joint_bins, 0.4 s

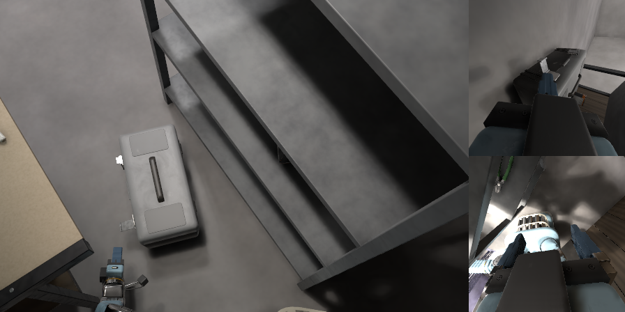R joints -14 12 15 61 -23 115 20, 424 -202 839, 0 0 -100, 0 -100 0, 94. L joints 79 62 0 87 -70 -49 91, 340 694 170, 81 25 -54, 56 -2 83, 0. Torso joints 138. Camera 163 321 1743, 34 3 -94, 17 -98 3

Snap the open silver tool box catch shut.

128 128 128 128 128 128 128 255 117 172 130 69 125 140 144 0 128
